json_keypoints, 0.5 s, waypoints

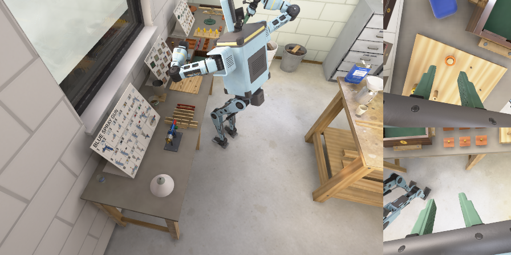R 269 -416 1162, 26 21 -94, 65 -76 1, 40. L 449 202 912, 0 1 -100, -80 -60 0, 39. Base. Camera -654 1340 2079, 40 -45 -79, -74 -67 1
{"right": {"points": [237.8, -440.5, 1275.3, 249.5, -392.6, 1161.8, 288.6, -438.7, 1162.5]}, "left": {"points": [449.2, 201.1, 1032.0, 425.3, 183.9, 912.0, 472.5, 219.6, 912.1]}, "base": [0.0, 0.0, 0.000]}

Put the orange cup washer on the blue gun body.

{"right": {"points": [237.2, -440.7, 1275.4, 248.9, -392.8, 1161.9, 288.0, -438.9, 1162.6]}, "left": {"points": [439.7, 202.8, 985.7, 413.4, 190.0, 865.6, 466.0, 217.0, 865.8]}}
